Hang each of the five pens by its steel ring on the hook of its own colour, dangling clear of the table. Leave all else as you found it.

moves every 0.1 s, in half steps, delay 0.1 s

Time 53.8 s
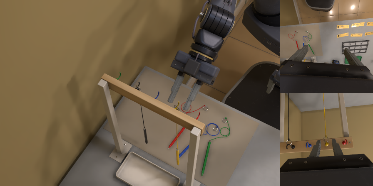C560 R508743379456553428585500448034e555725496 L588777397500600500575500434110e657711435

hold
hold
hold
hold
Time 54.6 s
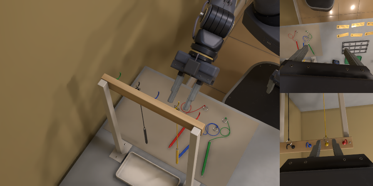C560 R508743379456553428585500448034e555725496 L588777397500600500575500434110e657711435

hold
R507500510
R515504522
R527514536502504499500
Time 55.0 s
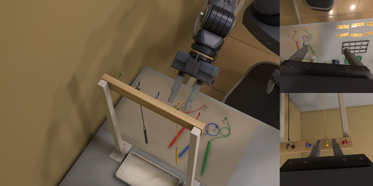C560 R508743379456553428585500448034e555725497 L588777397500600500575500434110e657711435

R537528549504508498500e514468542
R549548554505514497500
R551564555508516494500
R553574554510518493500
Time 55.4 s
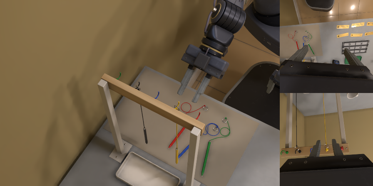C560 R517752390452556433581500442034e561716507 L588777398500600500575500434110e657711435

R551578551508518494500
R549582545508518494500
R548584543509518491500
R549588541509520491500
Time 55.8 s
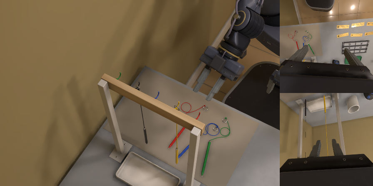C560 R528770400446562443573500431034e568712509 L588777398500600500575500434110e657711435

R545588538507520492500
R545592538507518492500e514506473
R542588535507518492500
R542592535506518490500
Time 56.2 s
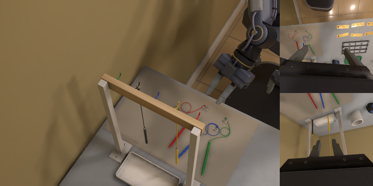C560 R538790408443569455562500422034e572713503 L588777397500600500575500434110e657711435

R541592533506518490500
R537592531506518490500
R536594529505518491500
R534598528505518491500
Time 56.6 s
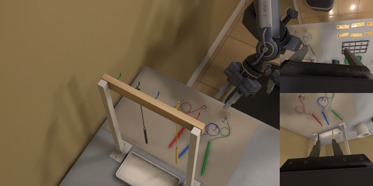C560 R546810415442574466550500414034e576717493 L588777397500600500575500434110e657711435

R531598527505518491500
R528598524505518491500
R523596520505516491500
R514588515505514491500
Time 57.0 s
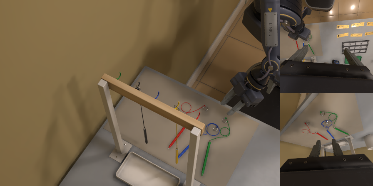C560 R553832420443579477538500408034e580726481 L588777397500600500575500434110e657711435

R507570510503510492500e494542461
R503548505500506496500e493532472
R498530505
R499514503
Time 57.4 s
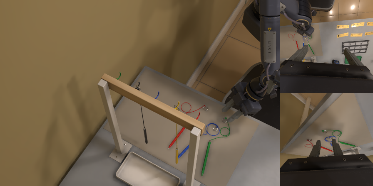C560 R554847422445582482532500405034e580733474 L588777397500600500575500434110e657711435

hold
hold
hold
R501500502501494497509
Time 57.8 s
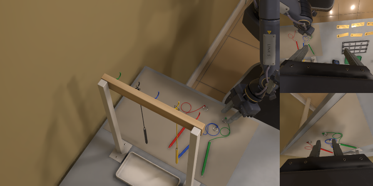C560 R554848422445582482532500405034e580733474 L588777397500600500575500434110e657711435

R501502502503490492500
R501506502506484486500
R503508501508478480500
R504508500511474477500
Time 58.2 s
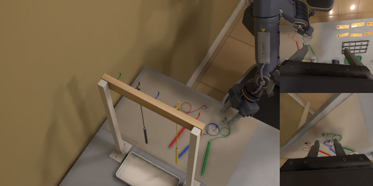C560 R554849421456588480543500410043e573732477 L588777397500600500575500434110e657711435

R503508501513474476500
R502508499514474478500
R502508499514474478500
R503508501514472480500
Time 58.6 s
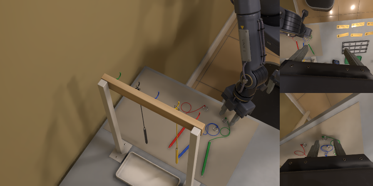C560 R555851421476596482560500420043e558736482 L588777397500600500575500434110e657711435

R503510501517472480500
R503510501517474480500
R503508501514478484500
R503506501514480487500
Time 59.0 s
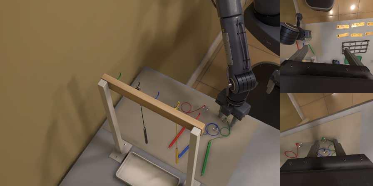C560 R555853421492599491574500433043e547744484 L588777397500600500575500434110e657711435

R502506499513484489500
R500506500508488494500
R501508502505492497500
R501508502
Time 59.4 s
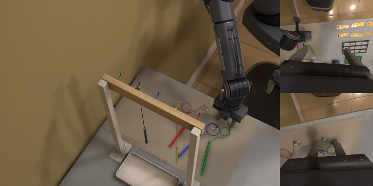C560 R555855420499600498580500441043e544749483 L588777397500600500575500434110e657711435

R500506500
R498502501500500500500
hold
hold
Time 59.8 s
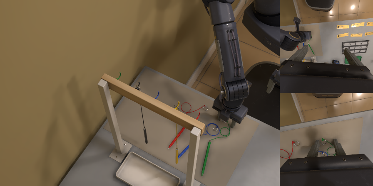C560 R555856420499600499581500441043e544750483 L588777398500600500575500434110e657711435

L501498502
R499502503498500501480
R494502505
R489502510
R489504510
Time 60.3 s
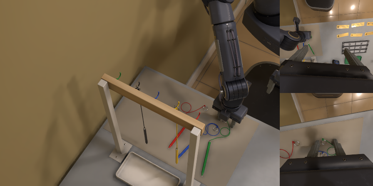C560 R555856421499600499581500441036e543749483 L588777397500600500575500434110e657711435

hold
hold
hold
hold
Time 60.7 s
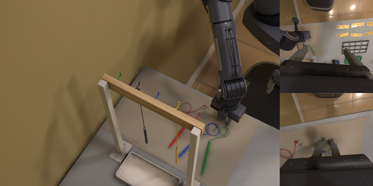C560 R554856421499600499581500441023e543749484 L588777398500600500575500434110e657711435

hold
R499502503500502500497
R499502503500502500496
hold
R502502504498500501497
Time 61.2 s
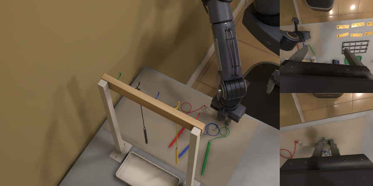C560 R554856422499600499580500440019e543749484 L588777397500600500575500434110e657711435

hold
R501502502500500500500
hold
R501502502500500500497
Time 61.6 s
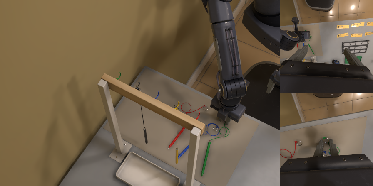C560 R554856422499600499580500441017e543749484 L588777398500600500575500434110e657711435

R501502502500500500496
R501502502500500500508
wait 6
R500490500500500500506
R499476498498500501500
R495454494495500504500e501478515
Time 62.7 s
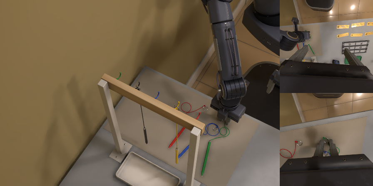C560 R553854421499600499581500441017e543748485 L588777397500600500575500434110e657711435

R493436490492502506500e504468522
R488418486488502508500e510456529
R483406479486500512500e515450531
R478396473484500512500e518450531
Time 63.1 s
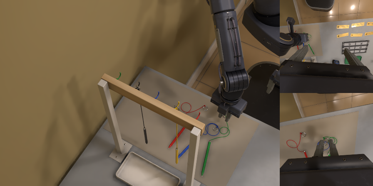C560 R551839418494599491580500440017e545738491 L588777397500600500575500434110e657711435

R477396471484502512500e517458530
R473396468484502512500e515464526
R471398468484500512500e515470522
R467396465482500513500e514474520
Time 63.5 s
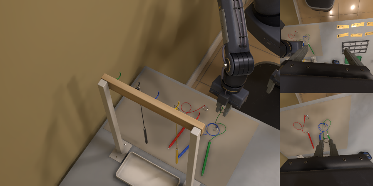C560 R545816411484597479580500440017e549730497 L588777397500600500575500434110e657711435

R467394465482502513500e514478515
R465398466485502514500
R463400465485502514500
R461398466482500513500
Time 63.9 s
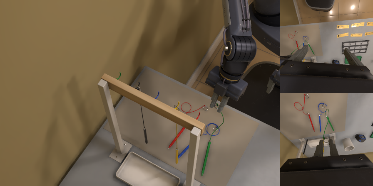C560 R537793403475591468579500439017e552725500 L588777398500600500575500434110e657711435

R462400467482500513500
R459396471482502513500
R457398476482502513500
R455398480483500515500
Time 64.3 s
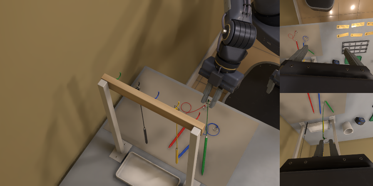C560 R529774397467584458579500438017e554724500 L588777397500600500575500434110e657711435

R450400489483500515500
R443404501482502513500e494500505
R436408511484502512500e488500512
R422420523485502514500e484498521
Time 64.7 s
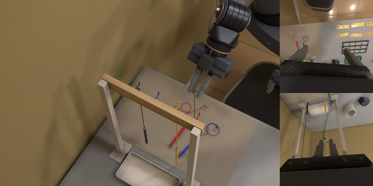C560 R518752394459574448578500438017e555723501 L588777397500600500575500434110e657711435

R417436531482500513500e482496531
R411452537482500513500e476500538
R410464539484502512500
R413476536486502512500
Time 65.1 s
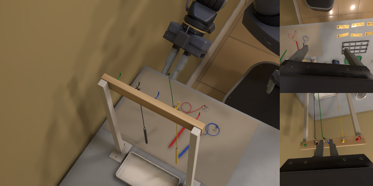C560 R497737401450561439578500437017e549722510 L588777398500600500575500434110e657711435

R422484527487500511500
R434490519489500510500
R440496514491502509500
R453498508
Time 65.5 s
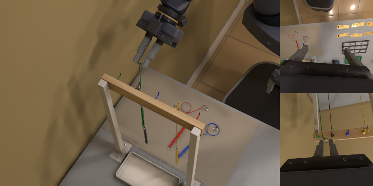C560 R482734405446553434578500437017e545723513 L588777398500600500575500434110e657711435

R462500505496500502500
R474500502498500501500
R487498500
R496498500
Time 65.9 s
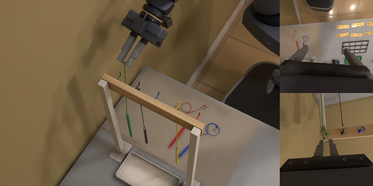C560 R472734406445550433577500437017e542727511 L588777398500600500575500434110e657711435

hold
hold
R504498503
hold
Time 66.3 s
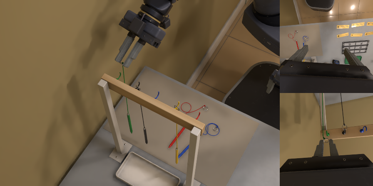C560 R472734406445550433577500436017e542728511 L588777398500600500575500434110e657711435

hold
hold
hold
hold
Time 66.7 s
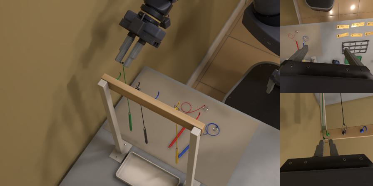C560 R472734406445550433577500436017e542727511 L588777398500600500575500434110e657711435

hold
hold
hold
hold
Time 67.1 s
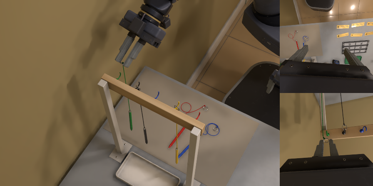C560 R472734406445550433577500436017e542727511 L588777398500600500575500434110e657711435

hold
hold
hold
hold
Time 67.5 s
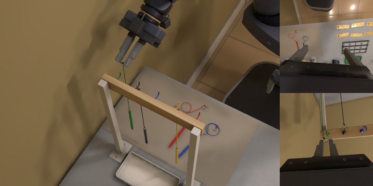C560 R472734406445550433577500436017e542727511 L588777398500600500575500434110e657711435

hold
hold
hold
hold
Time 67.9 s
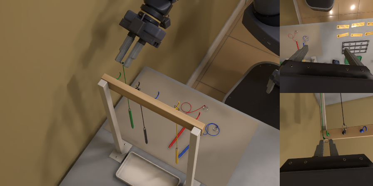C560 R472734406445550433577500436017e542727511 L588777398500600500575500434110e657711435

hold
hold
hold
hold
